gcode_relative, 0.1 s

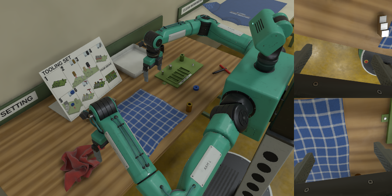R 559 67 173, 0 0 -100, 0 -100 0, 110. L 390 581 224, 0 0 -100, 0 -100 0, 110. Base. Camera -62 946 1023, 43 -58 -69, -80 -60 -1

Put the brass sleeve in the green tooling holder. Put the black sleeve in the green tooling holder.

T1 G91 G1 X2.9 Y-6.6 Z-0.9
